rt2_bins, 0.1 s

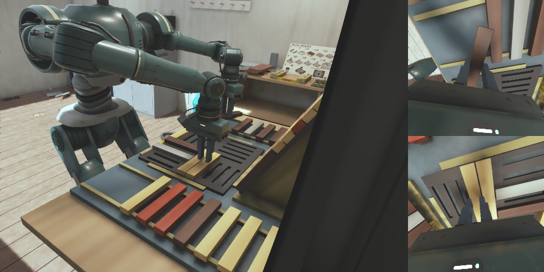R 504 -72 63, -1 0 -100, -100 1 1, 16. L 414 227 90, 0 0 -100, 91 -42 0, 27. Base. Camera 827 -626 436, -46 77 -43, 84 54 6

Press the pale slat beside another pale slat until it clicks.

0 126 119 131 128 127 128 157 126 112 128 128 128 114 211 128 128 128
